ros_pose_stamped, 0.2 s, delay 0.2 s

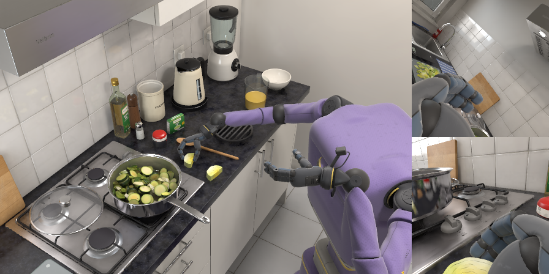R 641 -385 935, 31 63 -71, 93 -36 9, 35, tips 17 11 106, 26 62 107, 7 62 107. L 450 140 1335, 38 -92 -7, -92 -38 7, 83, tips 17 11 104, 26 -92 107, 7 -92 107. Camera 849 1027 2173, -15 -77 -62, -98 20 -1
right_pose: {position: {x: 0.6411, y: -0.3848, z: 0.9349}, orientation: {x: -0.754, y: -0.535, z: -0.336, w: 0.180}}
right_gripper: {position: 0.0353}
right_thumb: {thumb_x: 0.0170, thumb_y: 0.0112, thumb_z: 0.1057}
right_index: {index_x: 0.0263, index_y: 0.0621, index_z: 0.1072}
right_middle: {middle_x: 0.0072, middle_y: 0.0621, middle_z: 0.1072}
left_pose: {position: {x: 0.4501, y: 0.1404, z: 1.3346}, orientation: {x: 0.622, y: -0.387, z: 0.552, w: 0.398}}
left_gripper: {position: 0.0826}
left_thumb: {thumb_x: 0.0167, thumb_y: 0.0108, thumb_z: 0.1042}
left_index: {index_x: 0.0263, index_y: -0.0917, index_z: 0.1066}
left_middle: {middle_x: 0.0072, middle_y: -0.0917, middle_z: 0.1066}

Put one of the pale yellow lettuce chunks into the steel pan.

right_pose: {position: {x: 0.6502, y: -0.3765, z: 0.9935}, orientation: {x: -0.753, y: -0.536, z: -0.337, w: 0.179}}
right_gripper: {position: 0.0182}
right_thumb: {thumb_x: 0.0169, thumb_y: 0.0211, thumb_z: 0.1047}
right_index: {index_x: 0.0263, index_y: 0.0558, index_z: 0.1050}
right_middle: {middle_x: 0.0072, middle_y: 0.0583, middle_z: 0.1060}
left_pose: {position: {x: 0.4500, y: 0.1405, z: 1.3348}, orientation: {x: 0.622, y: -0.387, z: 0.552, w: 0.398}}
